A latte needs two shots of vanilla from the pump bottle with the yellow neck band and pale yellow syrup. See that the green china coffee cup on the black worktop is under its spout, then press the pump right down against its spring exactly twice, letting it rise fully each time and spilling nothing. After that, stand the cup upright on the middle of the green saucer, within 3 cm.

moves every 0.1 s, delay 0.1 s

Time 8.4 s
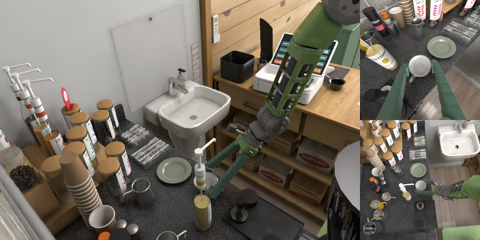C536 R505695420434574491487500599084e591543421

R503487492500493500500
R502492493500487500500
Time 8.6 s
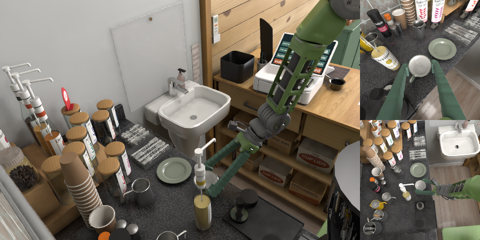C536 R506692418434575488482500598084e593540421

R501496494500483500500
R501498495499482500500
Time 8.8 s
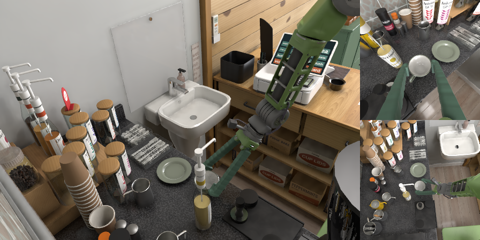C536 R506691417436575482473499596084e594539422

R502499494499482500500
R503499493500482500500
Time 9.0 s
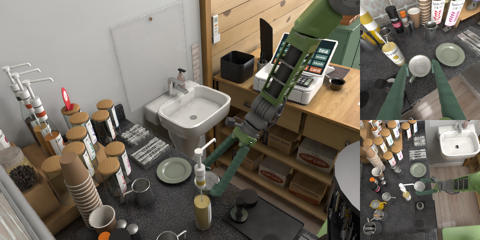C536 R506691416439575473460500592084e594540426

R503499491500481501500
R504500491500481501500
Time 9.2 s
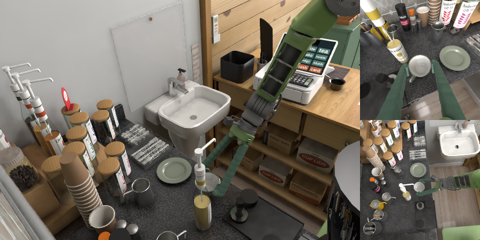C536 R507690414443575465448500585084e594542429

R504500491500482500500
R503500491500482500500
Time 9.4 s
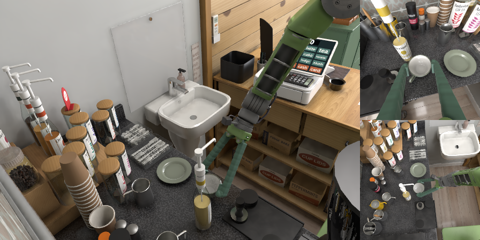C536 R508690412450574456433500575084e593545432

R503499490500482500500
R504500491499482500500
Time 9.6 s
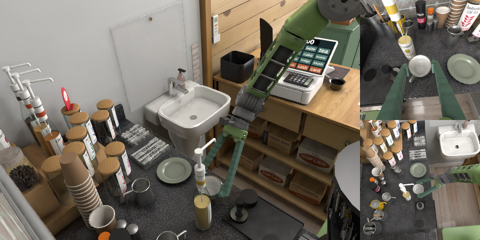C536 R508690410455575451426500567084e593546433

R503499492499482500500
R503500493500482500500
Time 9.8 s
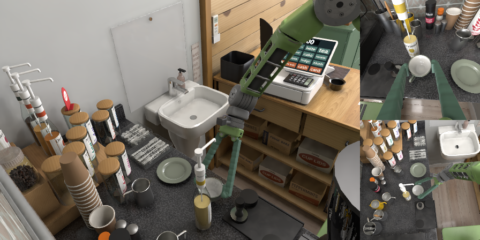C536 R509690408463574444417500556084e592549434

R502500494500482501500
R502501494500485501500
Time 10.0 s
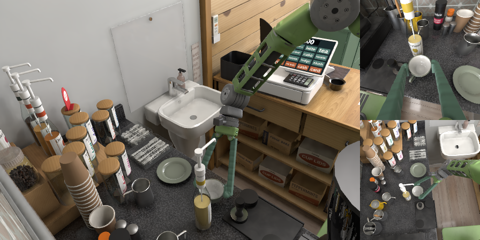C536 R509691406473574439409500541084e589555435

R502503496500488500500
R502507496500493500500
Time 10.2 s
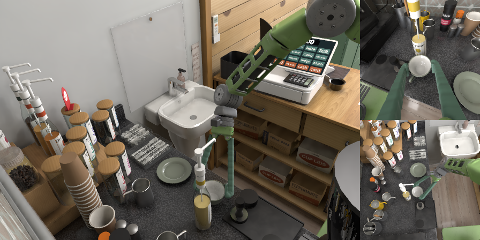C536 R510691405478574437406500534084e589556435

R501509496
R501506497
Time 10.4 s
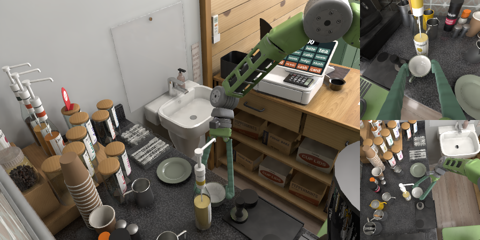C536 R510693405481574436404500530084e587559435

hold
R500500500
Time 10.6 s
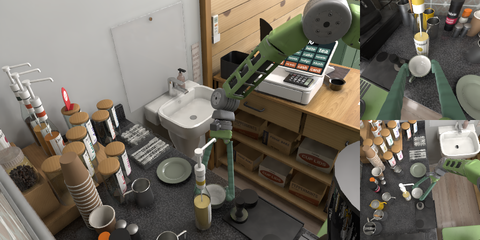C536 R510694404480574436405500530084e587560435

hold
hold
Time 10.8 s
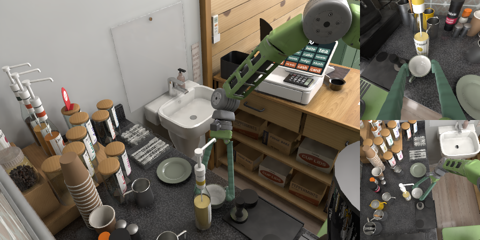C536 R510694404480574436405500530084e587560435

R500503500
R500506499
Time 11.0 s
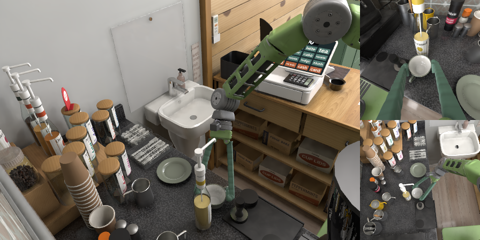C536 R510694404480574436405500530084e587560435

R500508499
R500507500
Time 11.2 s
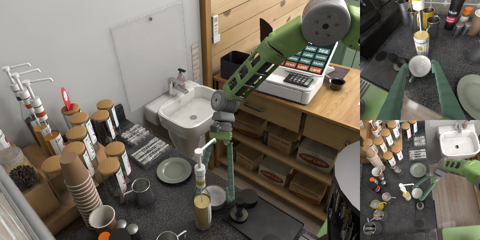C536 R510696404480574436405500530084e586562435

hold
hold
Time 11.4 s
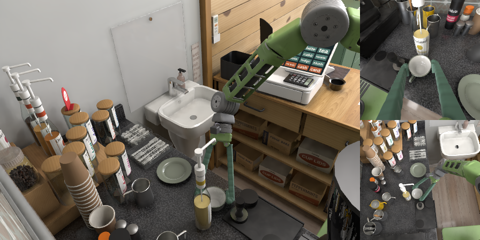C536 R510697404480574436405500530084e586563435

R500501500500500500516
hold
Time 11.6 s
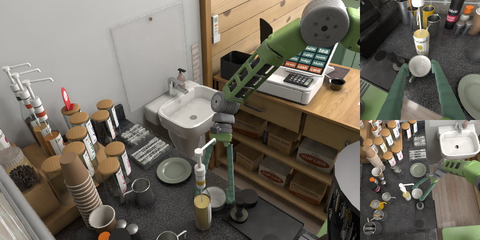C536 R510697404480574436405500530084e586563435

R500500501
hold
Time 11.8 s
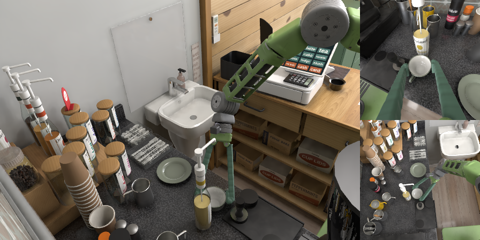C536 R510697404480574436405500530084e586563435

R500499501
R500497501
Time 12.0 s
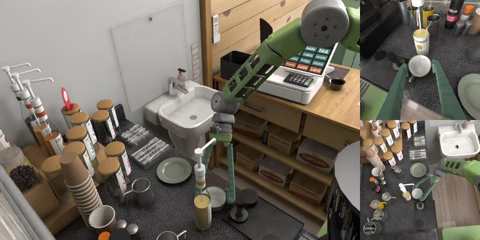C536 R510697404480574436405500530094e586563435

R501494504
R503490508
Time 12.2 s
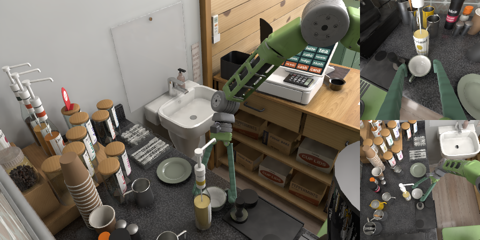C536 R510696404480574436405500530100e586562435

R505482516
R507474523
